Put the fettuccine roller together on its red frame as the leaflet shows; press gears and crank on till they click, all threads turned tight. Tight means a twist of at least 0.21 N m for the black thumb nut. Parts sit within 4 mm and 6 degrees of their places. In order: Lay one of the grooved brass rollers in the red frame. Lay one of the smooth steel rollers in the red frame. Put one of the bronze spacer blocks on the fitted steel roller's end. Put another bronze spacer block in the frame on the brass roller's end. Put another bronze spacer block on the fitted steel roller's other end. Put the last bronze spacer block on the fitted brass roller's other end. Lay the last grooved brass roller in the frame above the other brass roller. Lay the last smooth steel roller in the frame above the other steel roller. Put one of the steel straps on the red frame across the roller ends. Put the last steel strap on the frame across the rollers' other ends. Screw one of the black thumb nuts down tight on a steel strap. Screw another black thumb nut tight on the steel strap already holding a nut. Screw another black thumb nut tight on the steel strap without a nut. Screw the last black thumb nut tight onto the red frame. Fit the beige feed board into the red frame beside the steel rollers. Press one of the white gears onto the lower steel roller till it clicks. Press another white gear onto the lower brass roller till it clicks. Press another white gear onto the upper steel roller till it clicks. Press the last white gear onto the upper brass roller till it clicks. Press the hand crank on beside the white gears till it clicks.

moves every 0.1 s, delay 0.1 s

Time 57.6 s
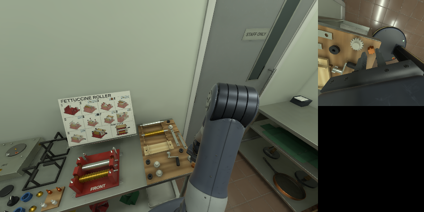C536 R552679341500600501574501432028e542542310

R500507500500500500500
hold
hold
hold
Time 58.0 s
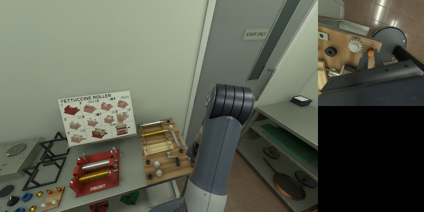C536 R552681341500600501574501432019e543543312

hold
R501500500500500500490
hold
R500499500
R500493500
R498486499
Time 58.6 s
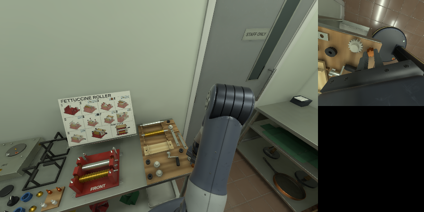C536 R552680341500600501574501432019e543543310

R491481498500497500500
R482480497500494500500
R470479496500491500500
R459479495500489500500
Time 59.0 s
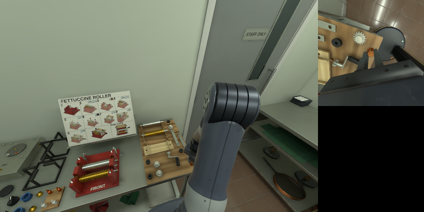C536 R544672340500600501579500439019e536538302

R450479494500488500500
R445480493500487501500
R443482492500486501500
R442483493500486501500
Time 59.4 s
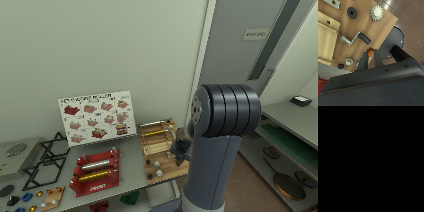C536 R521663337500600501589500455019e526533291

R442484493500486501500
R442484493499486501500
R441485493499486501500
R441486493500486501500
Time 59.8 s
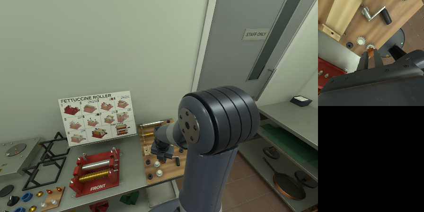C536 R496656334500600501597500475019e519532285

R441487493500486501500
R441488493500486501500
R442489494499487501500
R441489493499487501500
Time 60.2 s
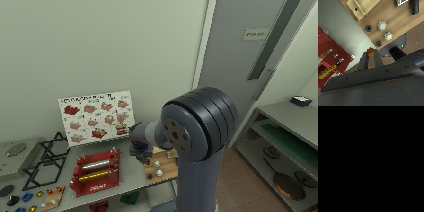C536 R470651330500600500600500495019e512533285

R441491493500486501500
R441493493500486501500
R446495494500488501500
R452498495500489501500
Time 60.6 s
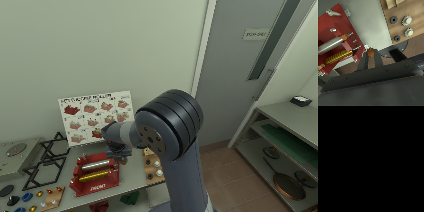C536 R445648327499600500599501515019e500537287

R463502496500491501500
R474506497500493501500
R486509498500496500500
R495511499500498500500
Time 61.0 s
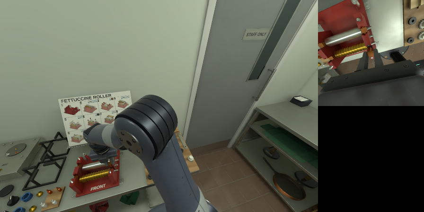C536 R433650325499600500597501526019e492541290

R499507500
hold
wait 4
R503499500
hold
